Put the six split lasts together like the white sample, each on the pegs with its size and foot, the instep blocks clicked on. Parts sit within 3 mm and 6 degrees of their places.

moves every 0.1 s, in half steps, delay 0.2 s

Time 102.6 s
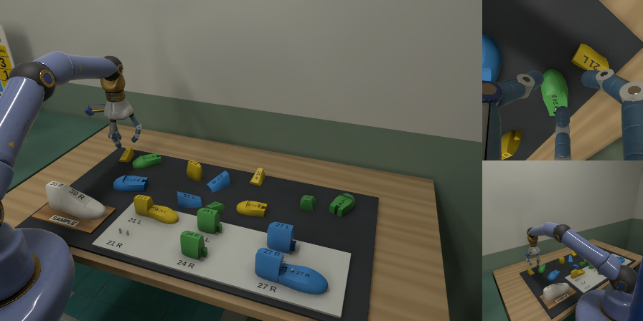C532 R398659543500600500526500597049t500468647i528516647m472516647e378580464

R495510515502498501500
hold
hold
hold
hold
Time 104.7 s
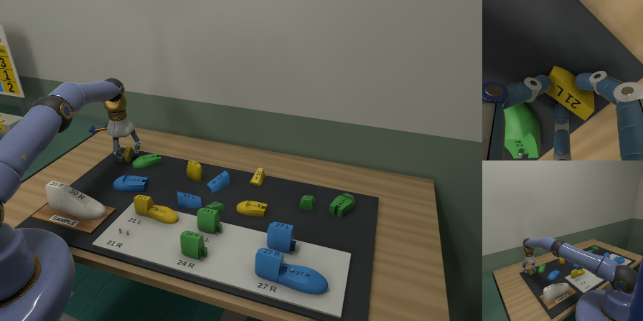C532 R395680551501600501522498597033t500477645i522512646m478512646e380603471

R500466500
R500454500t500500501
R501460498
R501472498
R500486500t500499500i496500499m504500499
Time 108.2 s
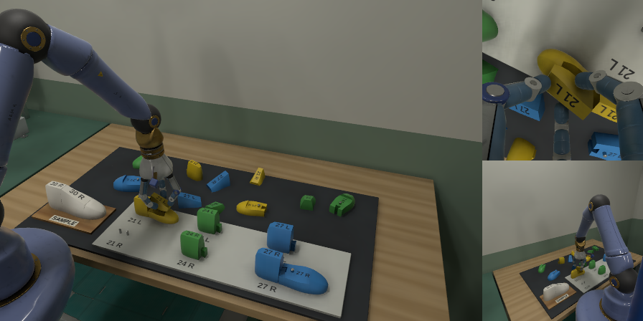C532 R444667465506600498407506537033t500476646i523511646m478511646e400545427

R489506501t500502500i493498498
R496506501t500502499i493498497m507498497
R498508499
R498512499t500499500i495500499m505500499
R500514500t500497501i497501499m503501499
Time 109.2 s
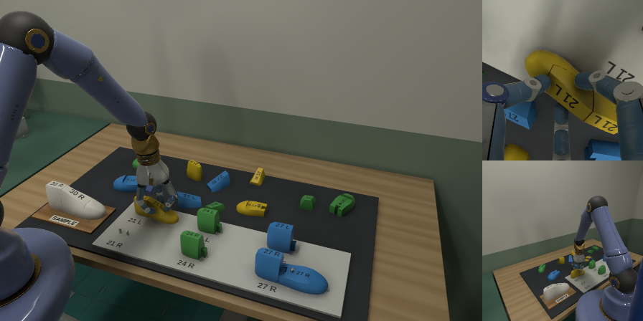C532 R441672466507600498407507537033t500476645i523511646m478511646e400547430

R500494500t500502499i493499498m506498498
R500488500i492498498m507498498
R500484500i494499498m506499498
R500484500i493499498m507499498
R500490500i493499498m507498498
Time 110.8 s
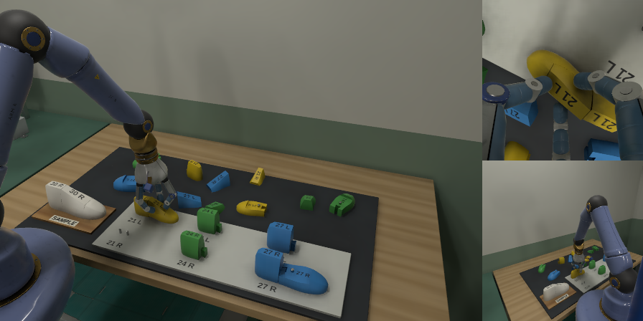C532 R441671466510599498407510536030t500478644i522510646m478510646e398546429

R500502500t500491502i505506501m495506501
Ri505506501m495506501
Ri505505501m495505501
Rt500498500i502502500m498502500
hold
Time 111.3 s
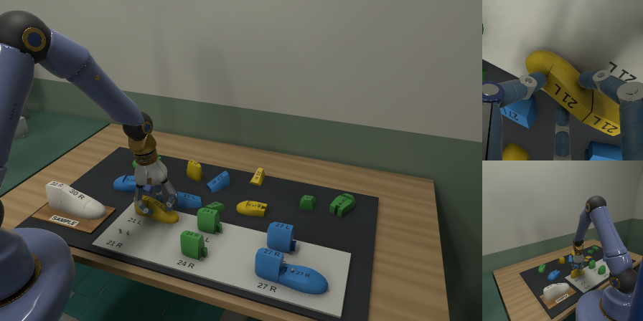C532 R441672466511599498407511536044t500470646i526515647m474515647e398547430

R500498500
R500484500
R501468503
R504446512500510500500
R511436529501522503500t500499500i501500500m499500500
R522450560501544504500
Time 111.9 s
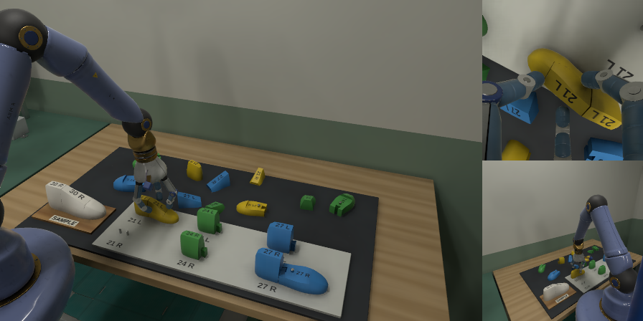C532 R441669466511599498407511536047t500469646i527516647m473516647e397545429

R532472591502566505500
R540490611502580505500
R540498617504584506500
R542502618507586504500
R544502619508586503500
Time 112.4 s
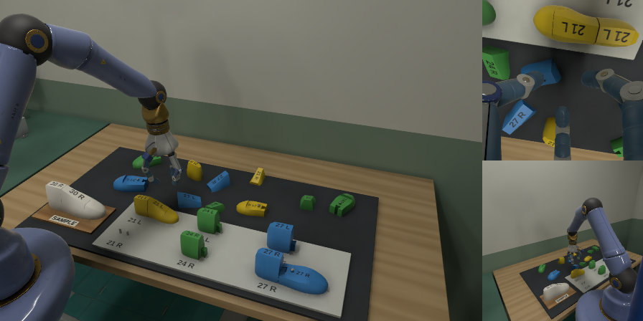C532 R447658484506600495433508574048t500468646i528516647m472516647e398551436

R541504614508584501500
R538508606508578501500
R528518579506558500500
R519524549506536500500
R511518525504518499500
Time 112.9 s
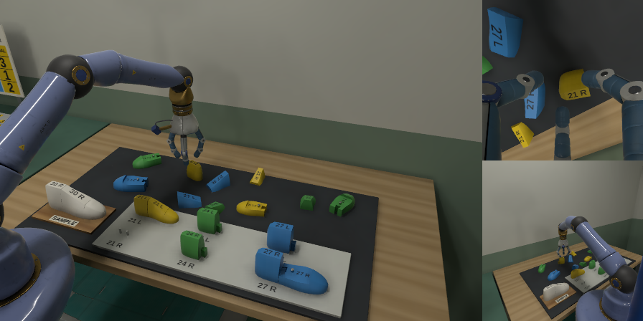C532 R458659514500600497502503600049t500468646i528516647m472516647e406576455

hold
hold
R500500500503500499500
hold
hold
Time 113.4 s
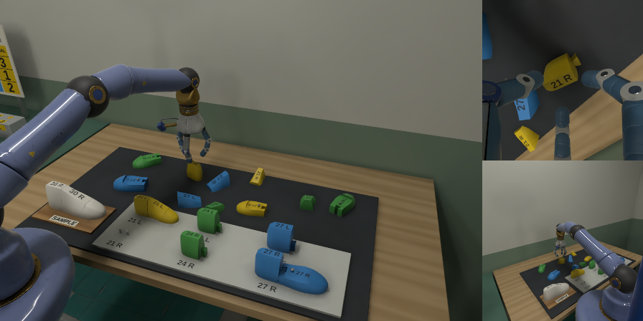C532 R460662520500600499519501598049t500468646i528516647m472516647e410586458

R500510500
R501522498
R503542499
R503554499t500502500i497499500m503499500
R502548501t500504500i495498500m504498500
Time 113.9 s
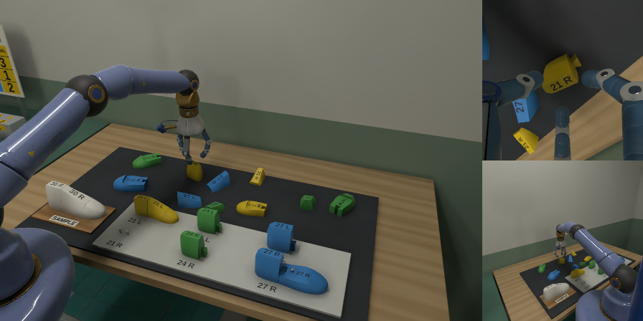C532 R460665520501600500519500598049t500468646i528516647m472516647e410586458

R500532500t500504500m504498500
R501514498t500504500i496497500m504498500
Rt500504500i496497500m504498500
R502500501t500504500i496497500m504498500
Rt500504500i495497500m504497500
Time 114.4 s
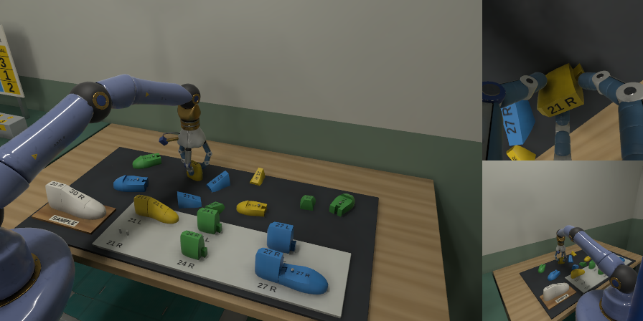C532 R461675520500600500519500598039t500472646i524514647m476514647e411590459

Rt500499500i500500499m504497500
Rt500501500i497499499m501499500
Rt500505498i493496497m505497497
R500498500t500506498i492496497m505497497
R500490500
R500480500i494496498
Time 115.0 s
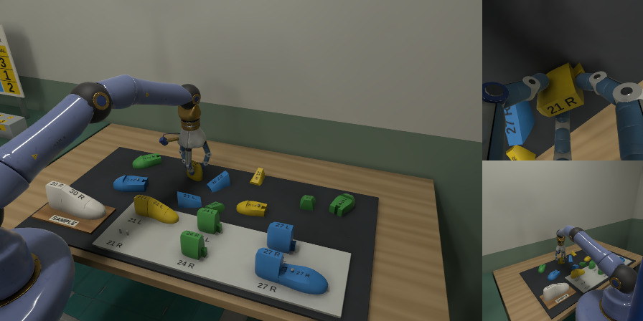C532 R461675520501600500519500598033t500474647i522512647m479512647e411591459

R500466500m506497498
R500454500
R499458497t500505498i493496497
R499472497499500502500t500506498i492495497m507496497
R500486500t500507498m508495497
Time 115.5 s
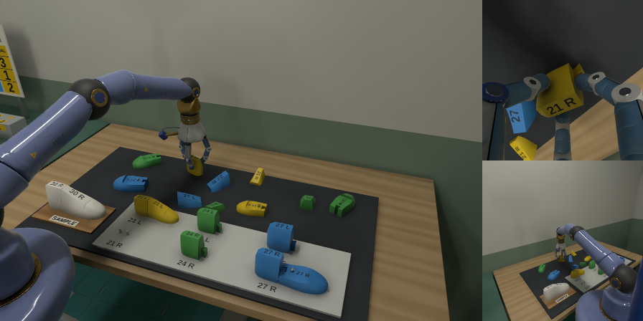C532 R461668520501600500519500598032t500475646i521512647m479512646e410588458

hold
hold
Rm509495496
R499496497500502500500
R493484489500512500500e479478499
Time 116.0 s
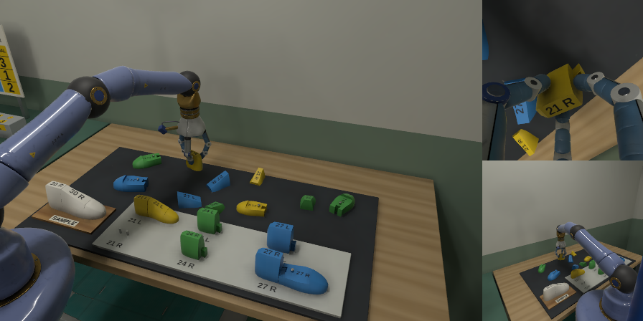C532 R461665520500600500519500598031t500476646i520511646m479512647e411587458

R485470476500526500500e468452493
R471460454498548499500
R463458435498570499500
R455470421498586499500
R451486415498590499500i492497497m508494497
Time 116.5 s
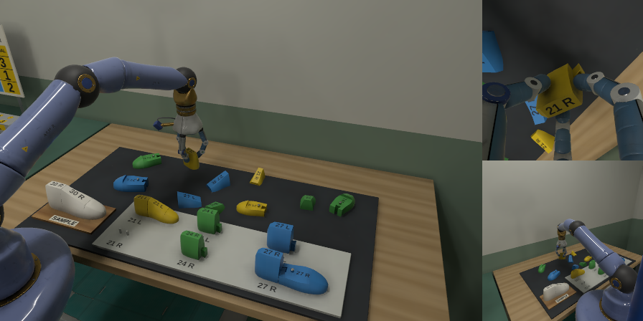C532 R458660515500600500537500593031t500476646i520510646m480512646e405577456

R450496413497592501500
R450500413497594501500
R451500414497594501500e440458471
R450500413497594503500e442462472
R450498413497592503500
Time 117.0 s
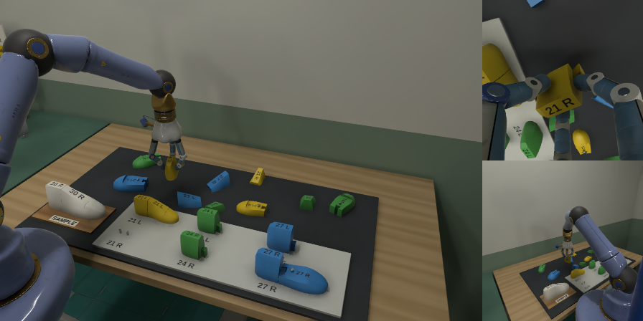C532 R445656494500600500593500537031t500476646i520511646m479512647e389557447

R450500413495592502500
R451500414497592501500
R451500415497592501500
R451500414497594501500
R451502415497594503500i493498497m509494496e455478459
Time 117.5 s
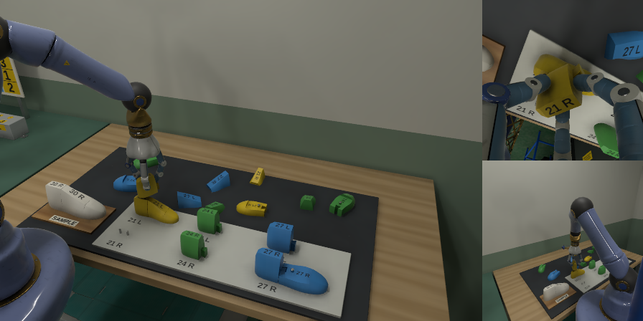C532 R432656471498600500589501455031t500476646i520511646m479512647e375547437

R452516418497588503500
R456532424497582501500
R469538443497562501500
R481534464497538501500
R491522482498518499500
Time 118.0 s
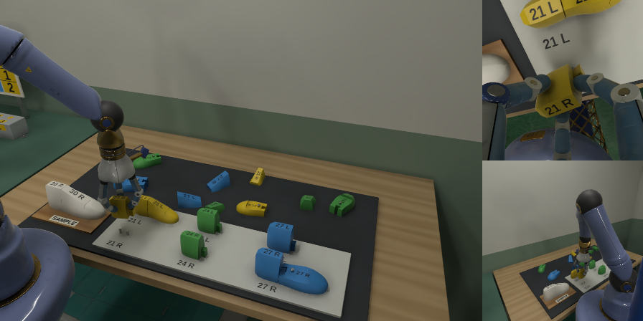C532 R420659449498600502529502404030t500476646i519511646m479512647e366541427

hold
hold
hold
hold
hold
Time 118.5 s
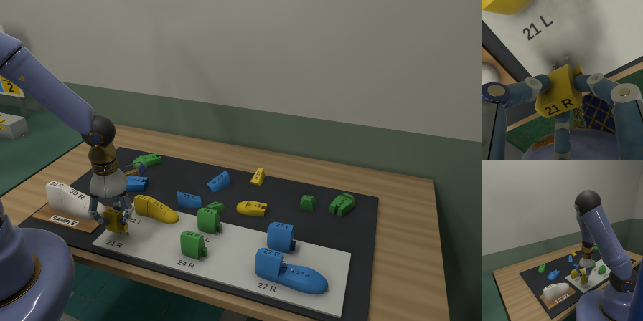C532 R417664444498600501511502401030t500476646i519511646m479512647e365542428

R503502503
R509506505501500503500
R514508507501498503500
R516508508501498503500
R514510507502498501500i495498498
R512510508
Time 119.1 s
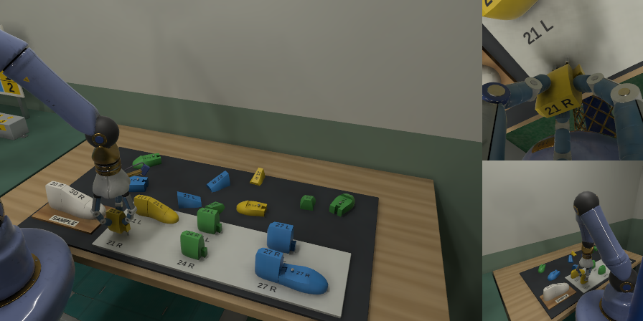C532 R419665445497600502512502401030t500476646i519511646m479512647e367543430

R507508504502500501500
R504506501
R500508500
R500510500
R500514500
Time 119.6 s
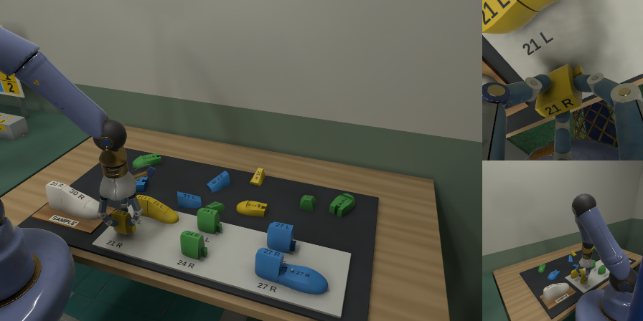C532 R421668447496600503513503401030t500476646i519511646m479512647e370545434

R500516500m510493495
R500516500
R500514500
Ri495498499m508494496
R500502500
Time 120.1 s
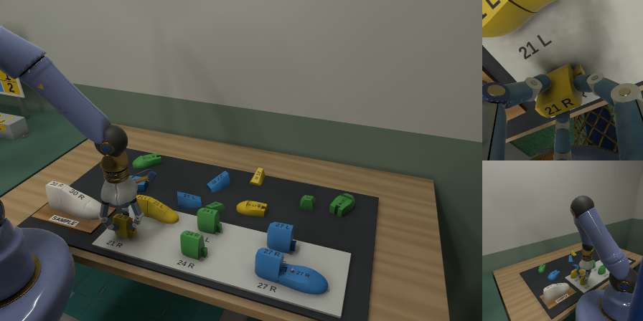C532 R421672447496600503512503401030t500476646i519511646m479512646e372547436

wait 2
Rt500503499i498499499m504497498
Rt500501500i500500499m501500500
Rt500499500i501501500m499500500
Rt500498500i502501500m499501500
Rt500497500i502501500m498501500
Rt500497500i503502500m498501500
Rt500494500i506503500m495502500
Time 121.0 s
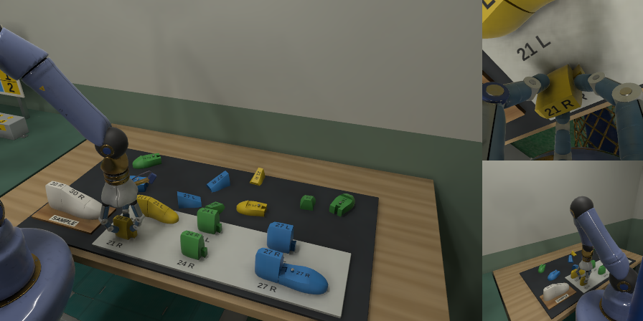C532 R421673447496600503512503401034t500474646i521512646m478513646e373547437

Rt500496500m496502500
Ri504502500
hold
R500492500
R500476500
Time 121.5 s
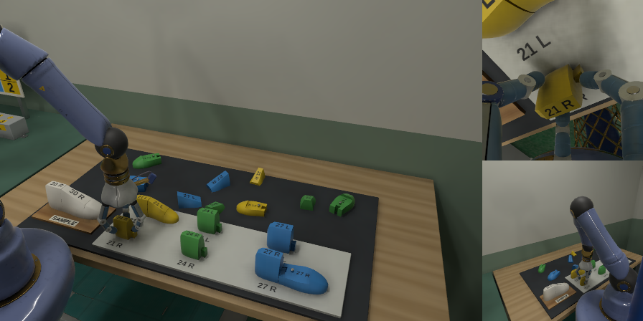C532 R421673447496600503512503401045t500469647i527515646m473515647e373547437

R499454508500498500500
R499434521
R498436550498496499500t500494500i505503500m495503500
R497456588498492499500t500488500i510506500m490506500
R496480617498490499500t500485500i513508500m487508500
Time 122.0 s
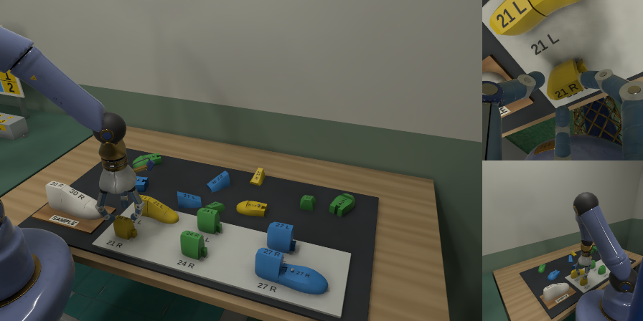C532 R421662450496600503514504401046t500469647i527515646m473516647e369543431

R494492633498488499500m490506500e477550566
R495498638499488497500
R494502642501488498500
R494502642503488499500
R494500640503488499500
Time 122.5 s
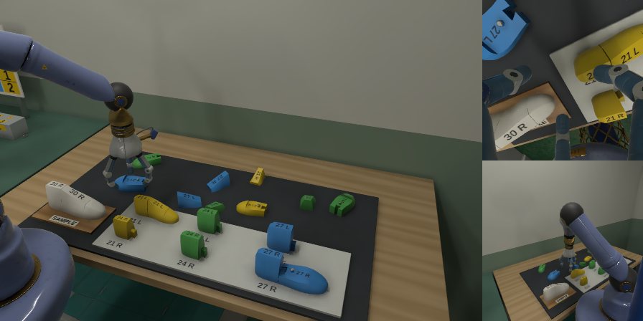C532 R420658482498600500523501403077t500453647i540523646m460523647e362552442

R494500642501488498500
R494502642501488498500
R493504637503488499500
R495506632503490499500
R496514609503492499500
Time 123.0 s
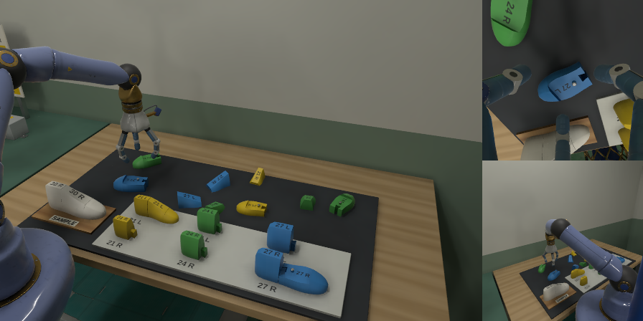C532 R419658518499600498534498406077t500453647i541523646m459524647e366570459

R497528575504494499500
R498526542504496501500
R500514519504498501500
hold
hold
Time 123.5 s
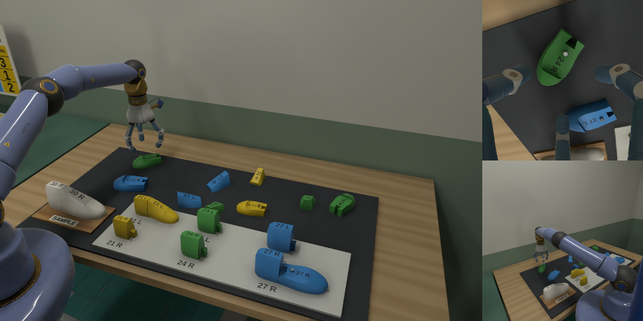C532 R418662539500600498539498408077t500453647i541523646m459524647e379591468

hold
R500514500
R502534501
R502562501
R504578501t500503500i498499500m502498500
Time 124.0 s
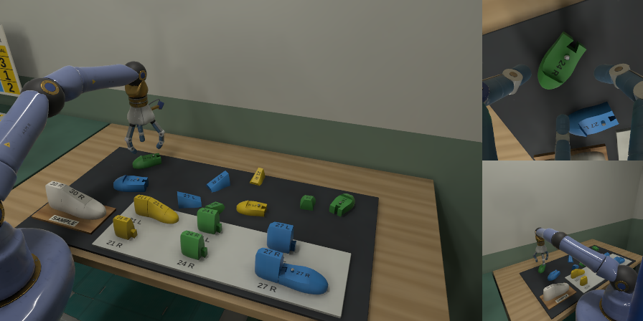C532 R418664539500600500540500408077t500453647i541523646m459524647e379591468

R504568501502500501500t500505500i496498500m504497500
R504546501t500505500e498524506
R500522500t500505500i496498500m504498500e494514504
R500506500t500505500i496498500m505498500
Rt500505500i496498500m505498500
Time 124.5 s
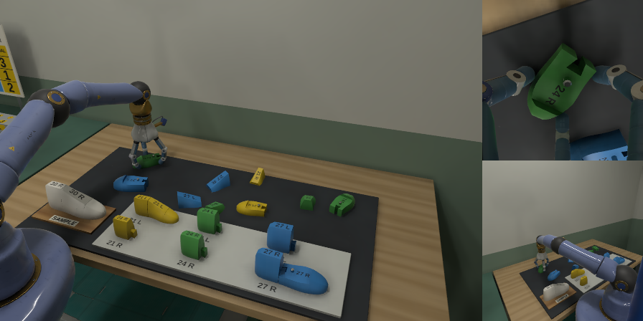C532 R419680540500600500539500408069t500458647i538522646m463521647e380599470

Rt500499500i501500500m504497500
Rt500503499i498498500m502498499
Rt500507498i494495499m506496498
Ri493495499
Rm506495499
Rt500507499
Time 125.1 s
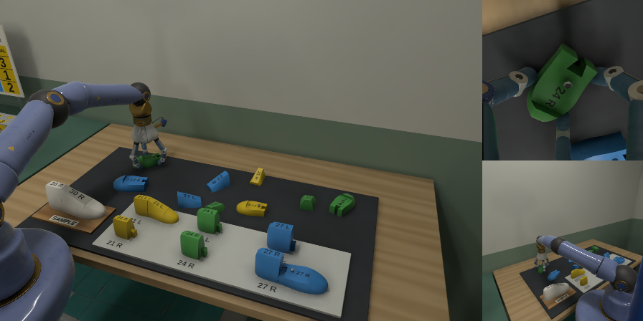C532 R418680540500600500540500408063t500460646i534520646m467520646e379599470

R500498500
R500490500m504494499
R500480500
R498464499
R498454499
R500458500
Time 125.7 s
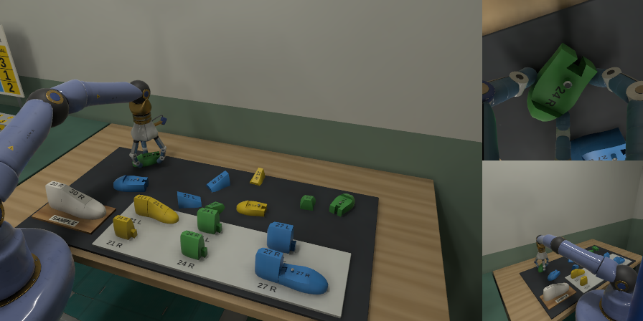C532 R418677540500600500540500408062t500460647i533520646m467520647e379598470

R501472498
Ri497495499m504494499
hold
hold
R512482485500490500500
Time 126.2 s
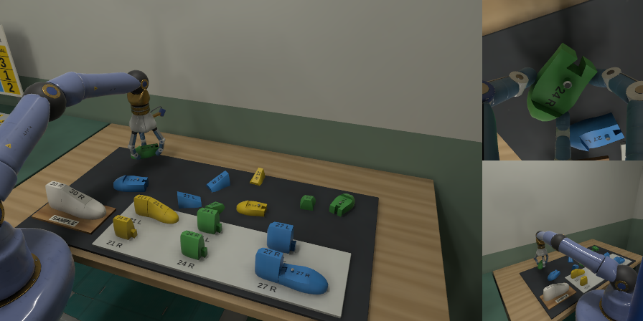C532 R418670540500600500540500408062t500460647i533520646m467519647e379594469

R522464465500478500500
R539450435500462500500
R555448407500446500500
R567464390500434500500t500507499i498496499m503494499
R570484382498430499500e513430462
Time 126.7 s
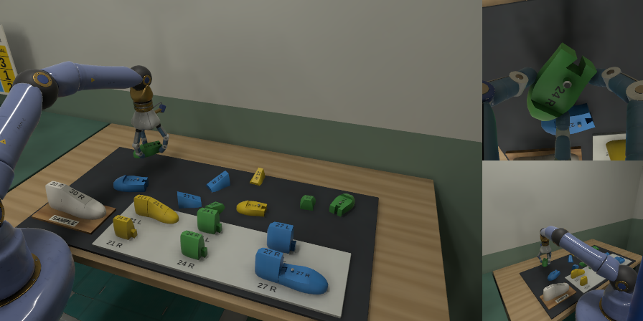C532 R424663530500600501557501418062t500460647i533520646m467519647e378585466

R573496379496428499500
R575498380498428499500
R575498380498428499500
R573498379498428499500
R573500381498428499500
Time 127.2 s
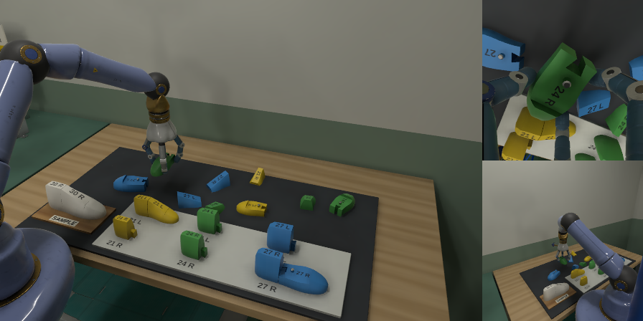C532 R443659499500600501595501469062t500459647i533519646m467519647e382565455

R575500380498428499500
R575498380499428497500i499495500
R573498379499428497500
R573498381498428499500e556484449
R574498382498428499500e557490450
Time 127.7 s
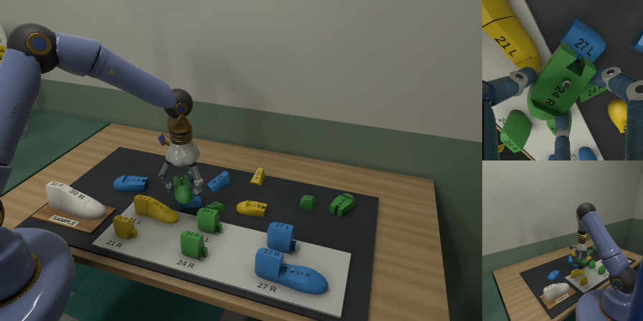C532 R462659468500600501594500533062t500459647i533519646m467519647e397555441

R572498383498430499500e558492448
R570498382500430500500e559494444
R567498390501434498500
R560500404499442497500
R540500433498460499500
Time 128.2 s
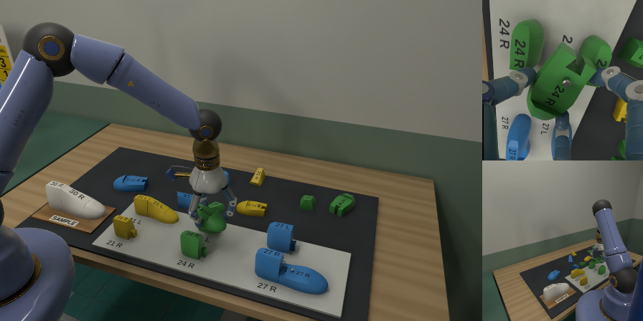C532 R481659437500600501555499583062t500459647i533519647m467519647e412551427

R522504461498476499500
R509520486
R503538497
R500546500500500500500
R500538500
